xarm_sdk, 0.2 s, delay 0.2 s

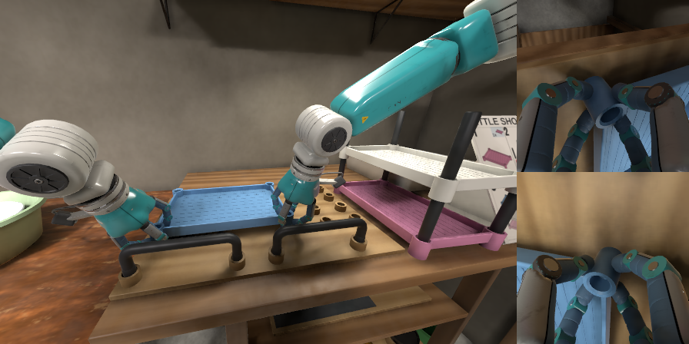R 465 -222 44, 31 6 -95, -55 82 -13, 24, tips 0 -20 123, 20 0 123, 0 18 123, -19 0 123. L 517 59 40, 41 -28 -87, 79 58 18, 24, tips 0 20 123, 21 0 123, 0 -17 123, -20 0 123. Base. Head -21 20. Camera 164 -33 278, 88 -34 -34, -36 -93 0
right.set_servo_cartesian([465.1, -222.3, 43.7, -172.5, 16.8, -143.9])
right.set_gripper_position(162)
right.move_thumb(0.0, -19.7, 123.2)
right.move_index(20.2, 0.0, 123.1)
right.move_middle(0.0, 17.7, 123.4)
right.move_ring(-18.6, 0.0, 123.0)
left.set_servo_cartesian([516.6, 58.6, 39.9, 168.1, 27.3, 120.9])
left.set_gripper_position(161)
left.move_thumb(0.0, 19.9, 122.8)
left.move_index(21.2, 0.0, 122.8)
left.move_middle(0.0, -17.5, 122.9)
left.move_ring(-20.4, 0.0, 123.2)
base.move(0.0, 0.0, 0.0)
head.move(-21.0, 19.6)

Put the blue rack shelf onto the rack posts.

right.set_servo_cartesian([467.9, -211.4, 73.0, -172.1, 17.0, -144.3])
right.set_gripper_position(65)
right.move_thumb(0.0, -10.6, 119.1)
right.move_index(7.4, 0.0, 117.2)
right.move_middle(0.0, 5.8, 117.4)
right.move_ring(-6.6, 0.0, 117.1)
left.set_servo_cartesian([521.1, 68.8, 68.7, 168.0, 27.6, 120.9])
left.set_gripper_position(64)
left.move_thumb(0.0, 9.1, 117.6)
left.move_index(4.3, 0.0, 115.0)
left.move_middle(0.0, -2.5, 115.8)
left.move_ring(-3.4, 0.0, 115.3)
head.move(-20.9, 19.7)
